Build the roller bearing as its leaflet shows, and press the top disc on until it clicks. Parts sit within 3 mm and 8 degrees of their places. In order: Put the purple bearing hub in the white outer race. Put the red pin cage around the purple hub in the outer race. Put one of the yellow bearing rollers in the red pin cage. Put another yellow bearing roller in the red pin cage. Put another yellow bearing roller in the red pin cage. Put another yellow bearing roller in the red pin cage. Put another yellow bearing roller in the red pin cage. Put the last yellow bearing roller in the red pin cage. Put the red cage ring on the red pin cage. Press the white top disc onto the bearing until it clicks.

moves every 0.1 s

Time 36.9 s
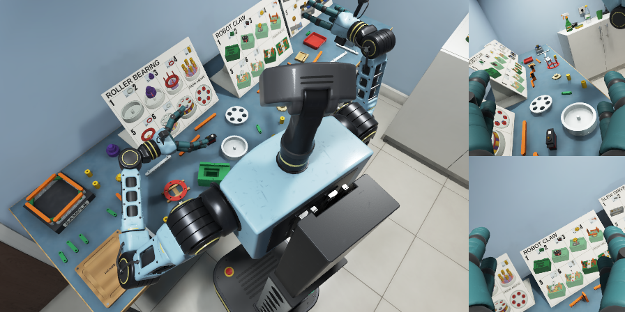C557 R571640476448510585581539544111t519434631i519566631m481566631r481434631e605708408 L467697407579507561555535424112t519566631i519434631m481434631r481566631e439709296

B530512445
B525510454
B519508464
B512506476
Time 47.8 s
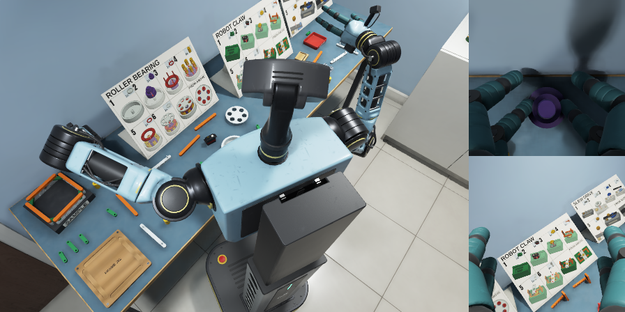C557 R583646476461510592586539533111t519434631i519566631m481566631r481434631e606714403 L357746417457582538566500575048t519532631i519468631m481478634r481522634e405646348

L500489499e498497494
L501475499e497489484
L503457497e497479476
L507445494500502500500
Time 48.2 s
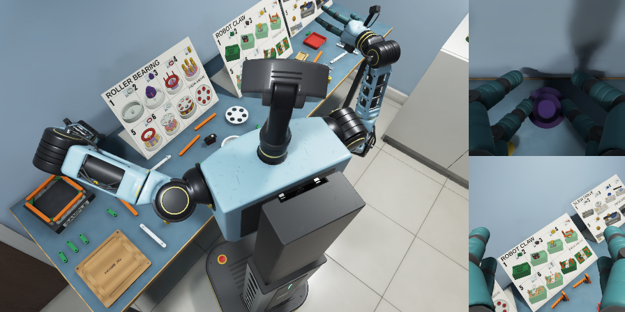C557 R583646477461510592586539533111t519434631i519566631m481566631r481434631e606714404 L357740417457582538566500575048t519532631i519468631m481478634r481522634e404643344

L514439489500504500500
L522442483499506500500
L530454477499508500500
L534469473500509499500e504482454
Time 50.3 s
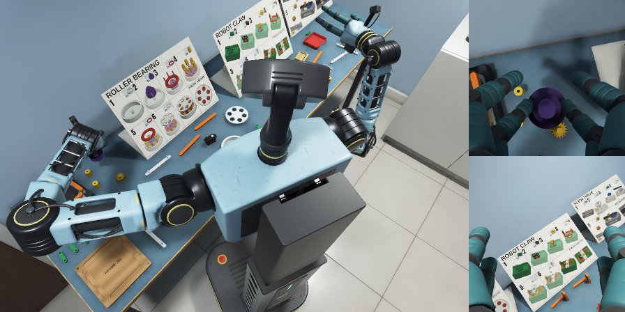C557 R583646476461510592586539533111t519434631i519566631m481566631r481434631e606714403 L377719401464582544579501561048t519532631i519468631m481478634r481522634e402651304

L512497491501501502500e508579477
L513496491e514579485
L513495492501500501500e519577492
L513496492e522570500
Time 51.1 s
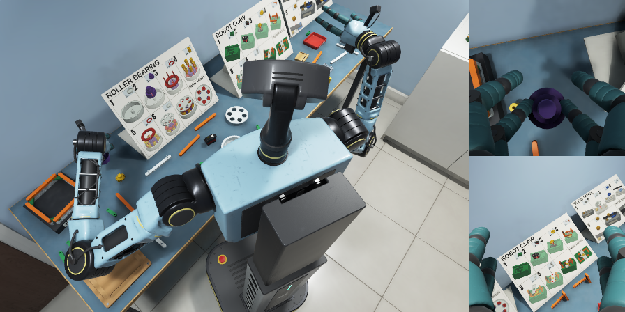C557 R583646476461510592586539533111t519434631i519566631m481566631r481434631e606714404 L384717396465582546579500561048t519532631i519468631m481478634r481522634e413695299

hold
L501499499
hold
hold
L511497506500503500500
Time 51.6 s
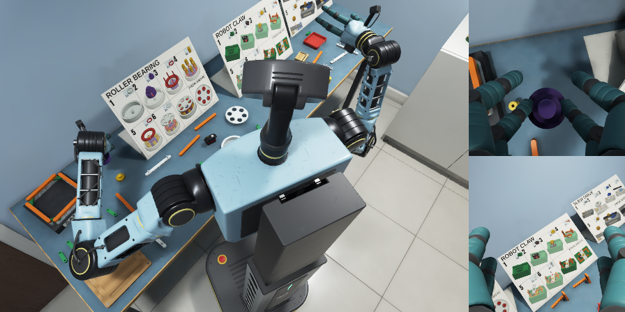C557 R583646476461510592586539533111t519434631i519566631m481566631r481434631e606714404 L384717396465582545579500561048t519532631i519468631m481478634r481522634e414697300

L522494514500506500500
L537491524500511500500
L547487531500515500500
L553484535500518500500
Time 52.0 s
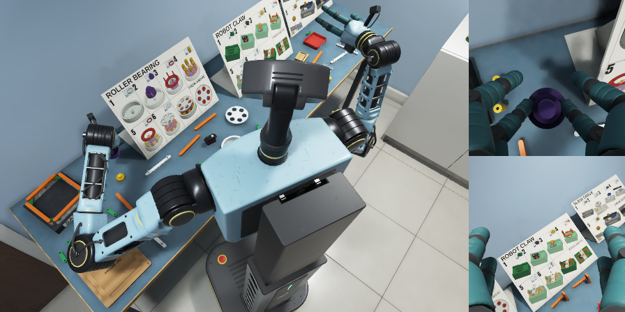C557 R583646476461510592586539532111t519434631i519566631m481566631r481434631e606714404 L394715403470582548585500553048t519532631i519468631m481478634r481522634e411696305

L556483536500520500500
L558491535501521500500
L559502534501521500500
L560512531501521499500
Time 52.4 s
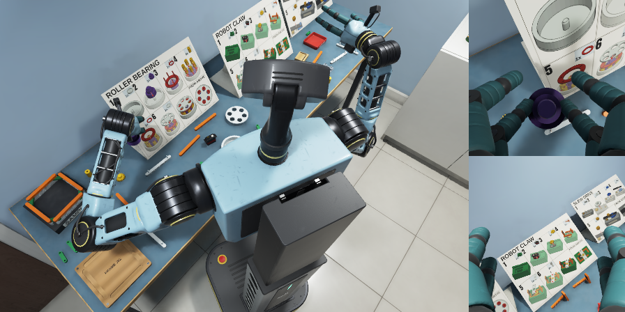C557 R583646477461510592586539532111t519434631i519566631m481566631r481434631e606714404 L412712415480582553594501533048t519532631i519468631m481478634r481522634e410699317

L562517528501521499500
L564518524500522499500
L566517521501522500500
L568515517501522500500
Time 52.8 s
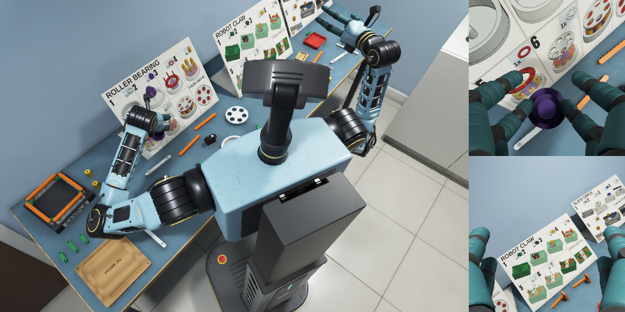C557 R583646477461510592586539532111t519434631i519566631m481566631r481434631e606714404 L433717424494582556599501510048t519532631i519468631m481478634r481522634e414705327

L569513513501522499500e516513525
L570511509500522499500e516511525
L570509506500522499500
L570507503500522499500
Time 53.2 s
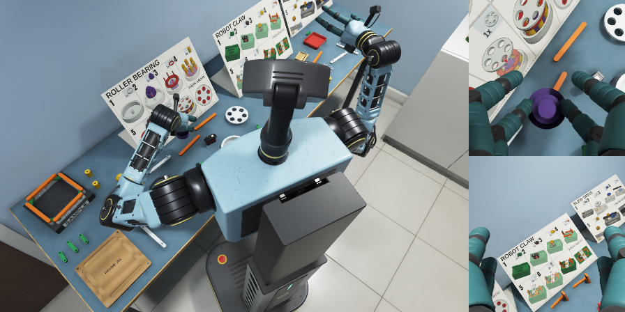C557 R583646477461510592586539532111t519434631i519566631m481566631r481434631e606714404 L455721428507582556599501486048t519532631i519468631m481478634r481522634e420709336

L571505500500522499500
L571504498500522499500
L571504496500522499500
L570506496500522499500
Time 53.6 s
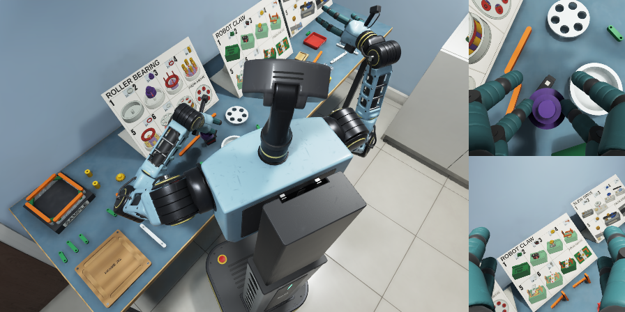C557 R583646477461510592586539532111t519434631i519566631m481566631r481434631e606714404 L479723429521582553593501463048t519532631i519468631m481478634r481522634e427712345

L567511496500520499500
L556522496501517499500e521507514
L543532496501512499500e516508504
L528535497501508499500
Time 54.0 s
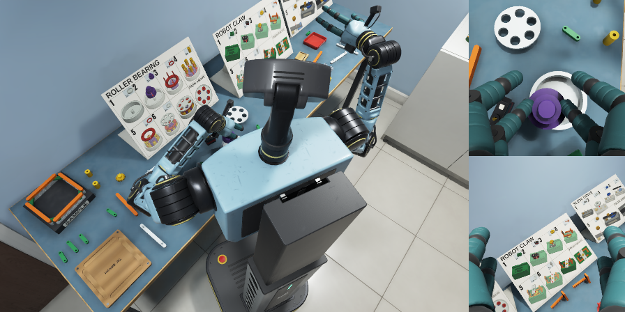C557 R583646477461510592586539532111t519434631i519566631m481566631r481434631e606714404 L499730428531582548584500445048t519532631i519468631m481478634r481522634e434715350

L516531497500505499500
L508520498
L503510498500501500500
hold
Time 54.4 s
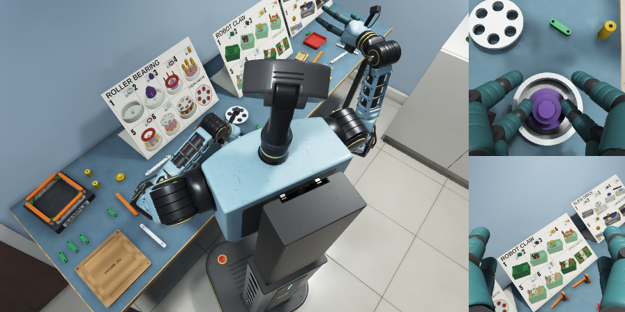C557 R583646477461510592586539532111t519434631i519566631m481566631r481434631e606714404 L503738428533582546581500442048t519532631i519468631m481478634r481522634e436717348

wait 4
L499500499
hold
hold
L499500499
L499503498
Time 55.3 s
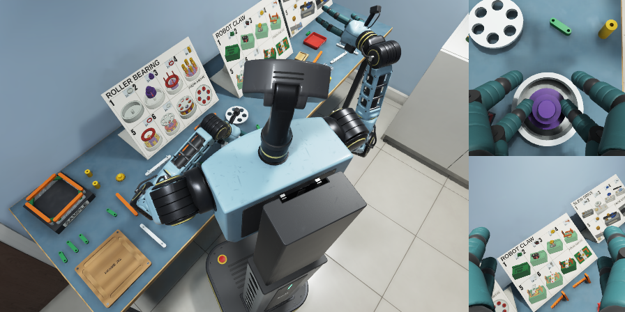C557 R583646477461510592586539533111t519434631i519566631m481566631r481434631e606714404 L503738428533582546581500442048t519532631i519468631m481478634r481522634e436717348

L499505498
L500506498
L500506498
L500507498
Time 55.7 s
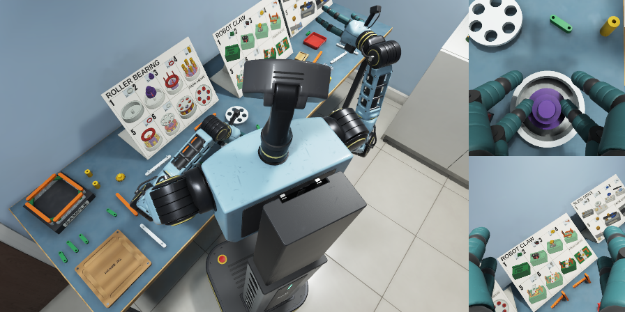C557 R583646477461510592586539533111t519434631i519566631m481566631r481434631e606714404 L503740428533582546581500442048t519532631i519468631m481478634r481522634e436717347

L499507499
L499507499
L499506499
L500506499
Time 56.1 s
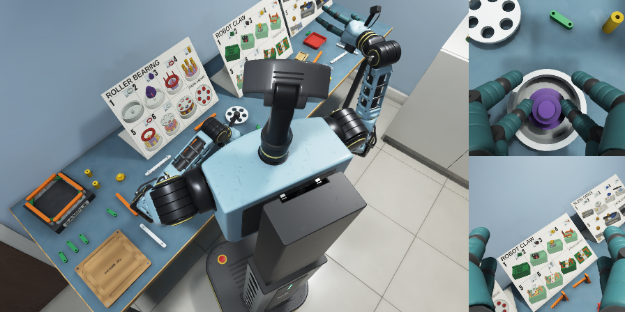C557 R583646477461510592586539533111t519434631i519566631m481566631r481434631e606714404 L503742428533582546581500441048t519532631i519468631m481478634r481522634e436717346

L500507499
L499507499
L499506499
hold
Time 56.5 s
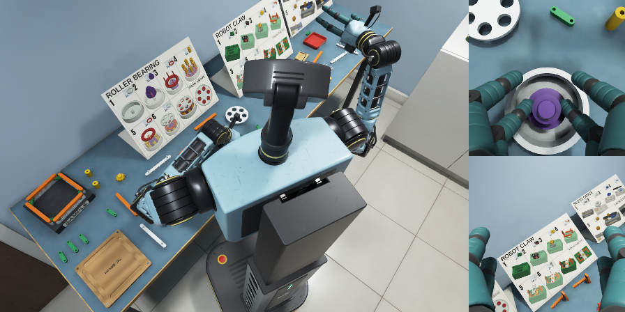C557 R583646477461510592586539533111t519434631i519566631m481566631r481434631e606714404 L503745428533582546581500442048t519532631i519468631m481478634r481522634e436718346

hold
hold
Lm500489500r500511500
hold
Lm500488500r500512500
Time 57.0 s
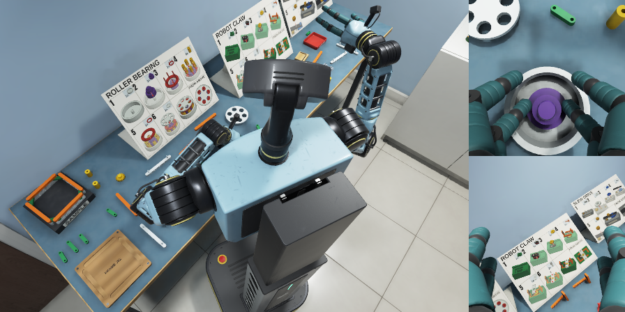C557 R583646477461510592586539533111t519434631i519566631m481566631r481434631e606714404 L503745428533582546581500442048t519532631i519468631m481472634r481528634e436718345

Lm500494499r500506499
Lm500499498r500501498
hold
Lm500502498r500498498
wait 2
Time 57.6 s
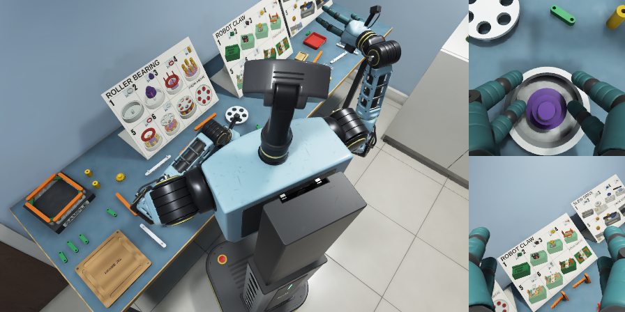C557 R583646477461510592586539533111t519434631i519566631m481566631r481434631e606714404 L503745428533582546581500442048t519532631i519468631m481469632r481531632e436718345

R500511502498501498500t500512500i500488500m500488500r500512500 L499488498m500500499
R500524506495502496500 L496476498
R501540512491503493500t500511500i500489500m500489500r500511500 L487463499499500501500
R501552517488504491500t500501500i500498500m500498500r500502500 L474457499498500502500
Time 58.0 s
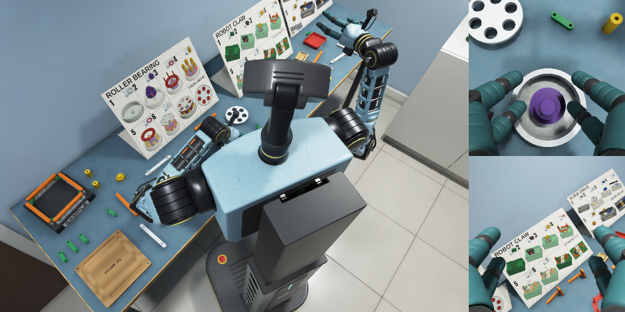C557 R583653479463515592588538529092t519446631i519555632m481555632r481445632e606715401 L501739427533582546581500442048t519532631i519468631m481469631r481531631e435717347

R501560521486505489500t500511501i500483501m500483501r500517501 L460459498496500503500e477482508
R501563522485506488500t500503500i500497500m500497500r500503500 L449466497495500503500e472480501
R501563523483507488500t500502499i500499499m500499499r500501499 L442476495495500503500e469480493
R502563524482507488500t500507499i500489499m500489499r500511499e506498496 L437483493494499504500
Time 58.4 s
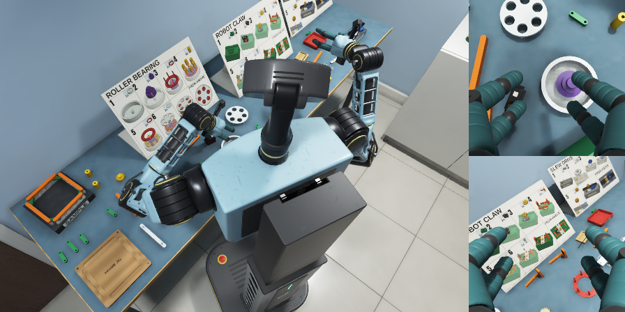C557 R584673487472534590594530518081t519451632i519548632m481548632r481452632e607717394 L487728427530585542581500442048t519532631i519468631m481469631r481531631e427711348

R502563525481507488500t500499499i500502499m500502499r500498499e507494504 L435489490494500504500
R502562526480507489500e507492510 L436493488494500504500
R503561527479507489500t500495500e506489516 L441497486494500504500
R503560527479507490500e504488522 L447499486495500504500
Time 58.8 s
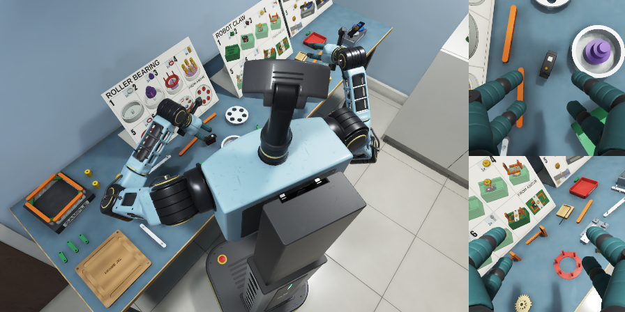C557 R585695496484556581598520505082t519451631i519549631m481549631r481451631e609715396 L466725423527589537581500442048t519532631i519468631m481469631r481531631e418705341

R503560528478507491500e503485526 L457500488496499504500
R502559528478507491500e509477530 L468500490497499503500
R502559528478507492500e513469534 L480499493
R504558528478508493500e505471537
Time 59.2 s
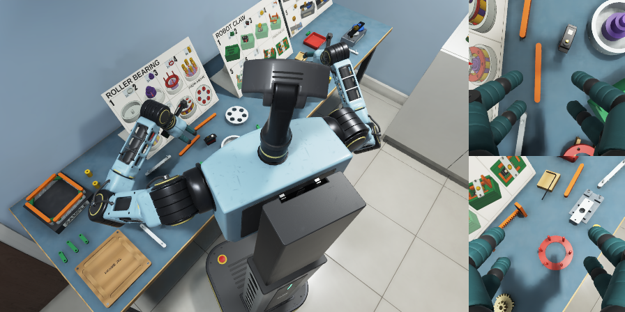C557 R585716505496576565599510494084t519450631i519550631m481550631r481450631e612709405 L454725420524591534582500442048t519532631i519468631m481469631r481531631e413702335

R505556526480507494500e497474537
R505551523482507495500e488480534 L499500499
R504541517487505497500e489484526
R502530511491503498500e492488518
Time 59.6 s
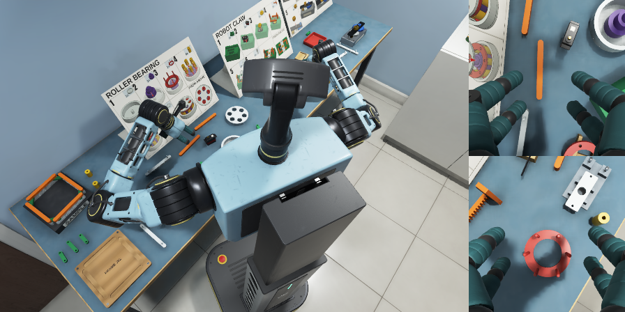C557 R586732512505587549599502486084t519450631i519550631m481550631r481450631e609702416 L453725420523591533582500443048t519532631i519468631m481469631r481531631e413701335

R502517505e497492510
R501507501498501500500
hold
hold
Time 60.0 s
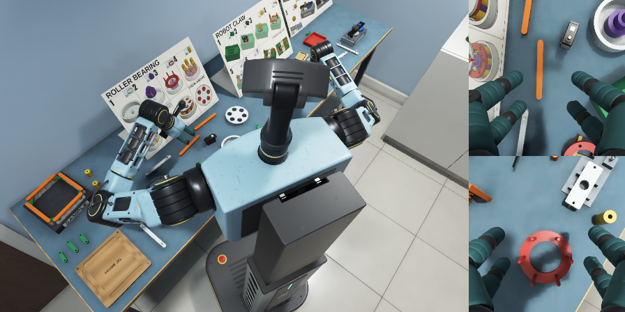C557 R587739514507590543599500484084t519450631i519550631m481550631r481450631e609700419 L453725419523591533582500442048t519532631i519468631m481469631r481531631e413701335

hold
hold
R500499499
hold
R500498498
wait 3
R499507498
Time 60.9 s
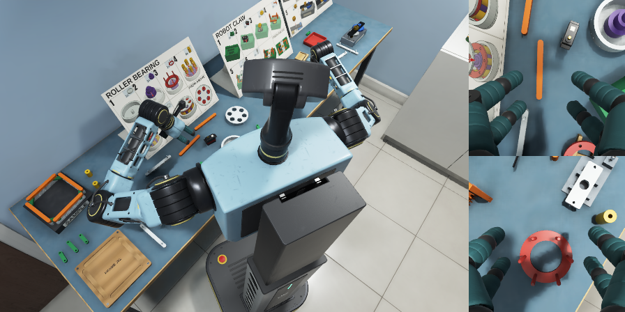C557 R587739514507590543599500484084t519450631i519550631m481550631r481450631e609700419 L453725420523591533582500442048t519532631i519468631m481469631r481531631e413701335

R498516497
R498522497
R499521497
R499514498
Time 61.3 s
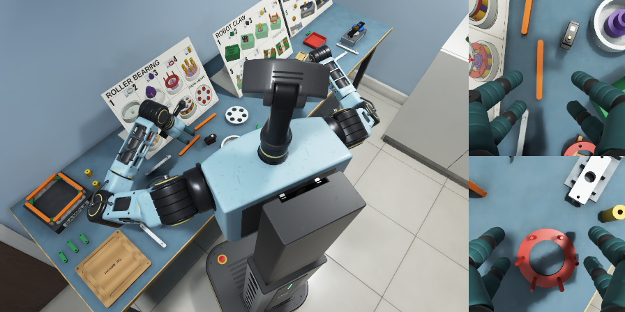C557 R586745514507590543599500484084t519450631i519550631m481550631r481450631e608701418 L453725420523591533582500442048t519532631i519468631m481469631r481531631e413701335

hold
hold
hold
hold
Rm500493500r500507500
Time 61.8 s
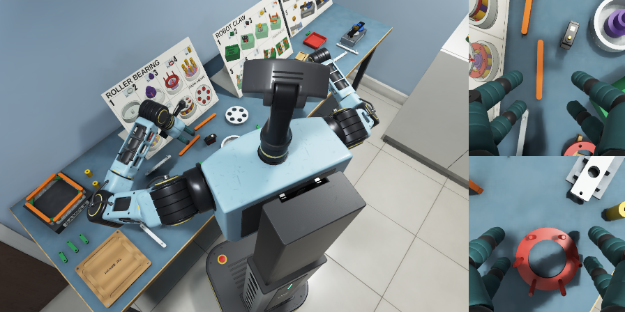C557 R586746514507590543599500484084t519450631i519550631m481550631r481450631e608702417 L453725420523591533582500442048t519532631i519468631m481469631r481531631e413701335

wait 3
Rm500496500r500504500
Rm500494500r500506500
Rm500493500r500507500
Rm500491500r500509500
Rm500490500r500510500
Rm500489500r500511500
hold
hold
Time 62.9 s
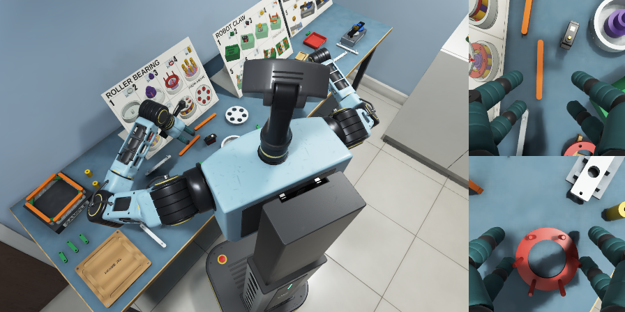C557 R586746514507590543599500484084t519450631i519550631m481544631r481456631e608702417 L453725420523591533582500442048t519532631i519468631m481469631r481531631e413701335

R499486498
R496473496501498500500
R483464488501492500500
R469463478500484500500e508497496
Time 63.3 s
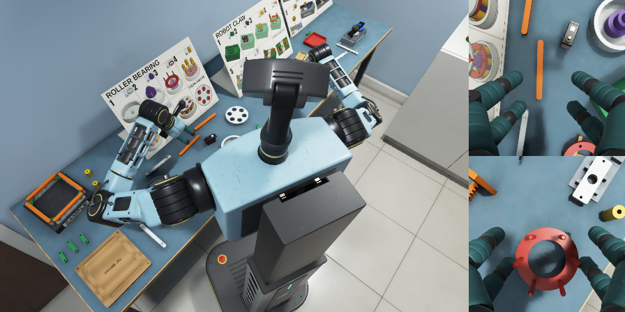C557 R585740513506590544599500486084t519450631i519550631m481544631r481456631e610700417 L453725420523591533582500442048t519532631i519468631m481469631r481531631e413701335

R458469470500479500500
R452476466500476500500
R451483464499475500500
R451486462499474500500
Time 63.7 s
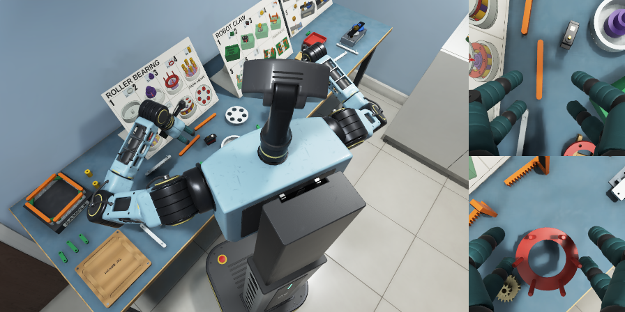C557 R568731501494589544599499515084t519450631i519550631m481544631r481456631e613700415 L453725420523591533582500442048t519532631i519468631m481469631r481531631e413701335

R452489462499474500500e502503495
R452491460499474501500e500504496
R453493460499474501500e498505497
R454493460499474501500e497505498
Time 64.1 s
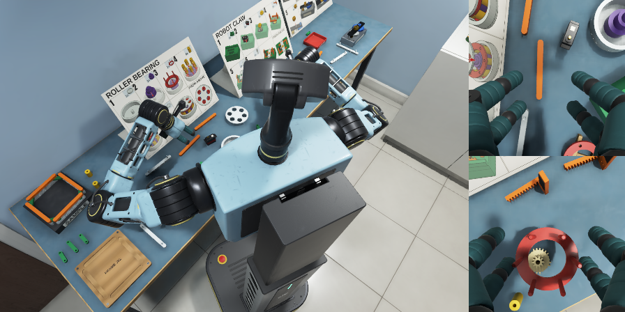C557 R553728488482590541591499542084t519450631i519550631m481544631r481456631e614700413 L453725420523591533582500442048t519532631i519468631m481469631r481531631e413701335

R455494459499474500500
R456495458499474500500
R457496458500474500500
R457497457500474501500
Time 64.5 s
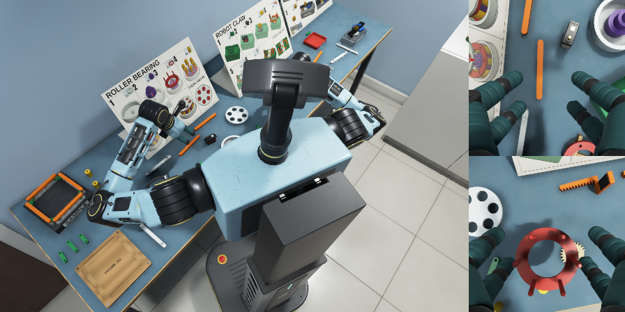C557 R538727475472590534575499566084t519450631i519550631m481544631r481456631e613701414 L453725420523591533582500442048t519532631i519468631m481469631r481531631e413701335

R458498457500474501500e490507502
R459498456499474501500e487508503
R460499456499474501500e485509504
R461499456499473501500e484509505
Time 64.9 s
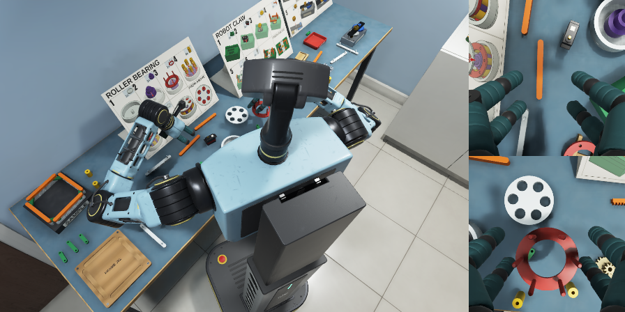C557 R526726462464590525556499583084t519450631i519550631m481544631r481456631e609704414 L453725420523591533582500442048t519532631i519468631m481469631r481531631e413701335

R462500456499473501500
R464501456500474500500
R464502455500474500500
R465503455500474500500
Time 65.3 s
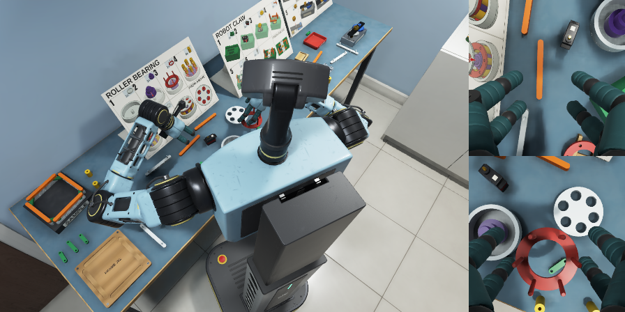C557 R513727446458590512525499597084t519450631i519550631m481544631r481456631e604706416 L453725419523591533582500442048t519532631i519468631m481469631r481531631e413701335

R466504455499474501500
R468505456499475501500e476511503
R470507458499476501500e476511501
R473509462500478501500e477510500
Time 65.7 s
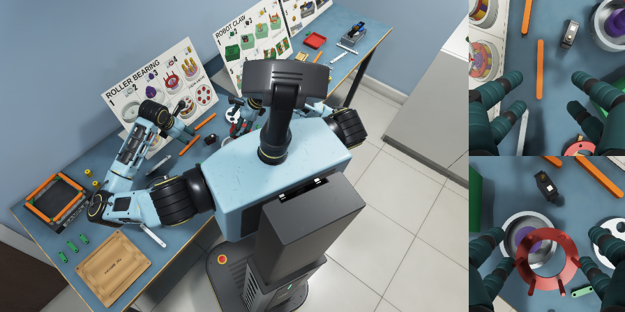C557 R502729432456590499497500600084t519450631i519550631m481544631r481456631e596709418 L453725419523591533582500442048t519532631i519468631m481469631r481531631e413702335

R479511469500482500500
R486512477500487500500
R492509486
hold
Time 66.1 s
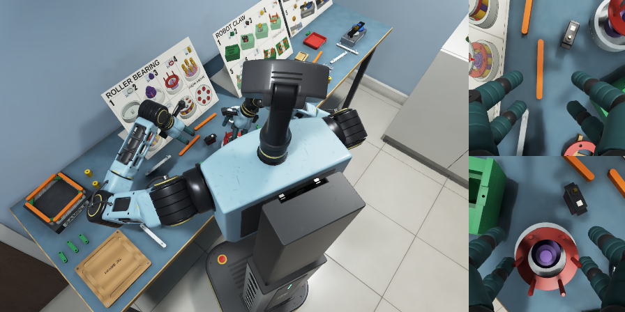C557 R497733424457590493483500599084t519450631i519550631m481544631r481456631e591711417 L453725419523591533582500442048t519532631i519468631m481469631r481531631e413701335

hold
R500500499500499501500
hold
hold
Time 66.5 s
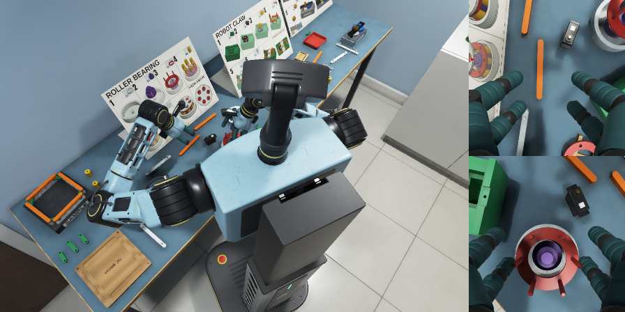C557 R497733424456590493482499598084t519450631i519550631m481544631r481456631e591712417 L453725419523591533582500442048t519532631i519468631m481469631r481531631e413701335

hold
R501504499500499499500
R501509499
R501513499
R501514499
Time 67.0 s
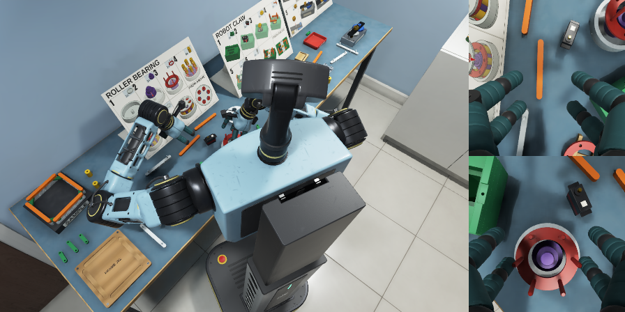C557 R497735424457590492481500598084t519450631i519550631m481544631r481456631e592712417 L453725419523591533582500442048t519532631i519468631m481469631r481531631e413701335

R501515499
R501515499
R501515500
R501515500
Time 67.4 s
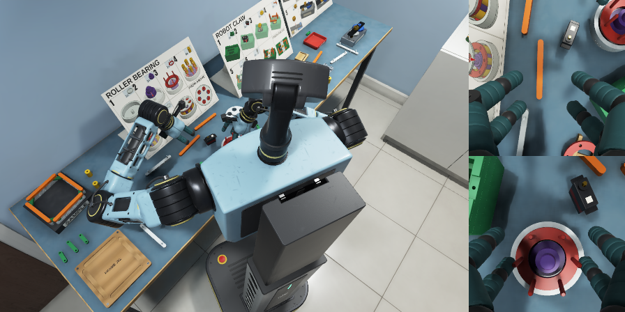C557 R497740424457590492481500598084t519450631i519550631m481544631r481456631e593712415 L453725419523591533582500442048t519532631i519468631m481469631r481531631e413701335

R501514500
R500513499
R500509499
hold
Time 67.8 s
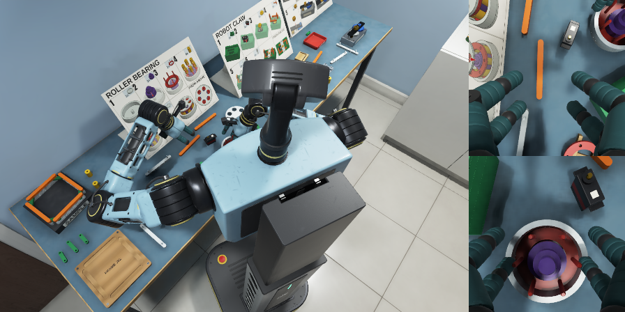C557 R497745424457590492481500598084t519450631i519550631m481544631r481456631e594713414 L453725419523591533582500442048t519532631i519468631m481469631r481531631e413701335

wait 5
R501500500
hold
hold
R501500499m500507500r500493500
Rm500510500r500490500
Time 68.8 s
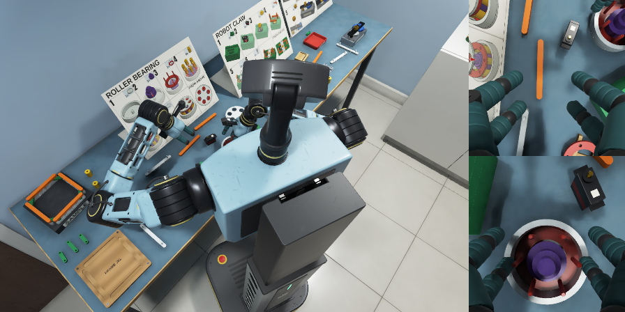C557 R497745424457590492481500598084t519450631i519550631m481546631r481454631e594713414 L453725419523591533582500442048t519532631i519468631m481469631r481531631e413701335

Rm500511499r500489499
Rm500505499r500496499
Rm500498500r500502500
hold
Rm500496501r500503501
Rr500502500
hold
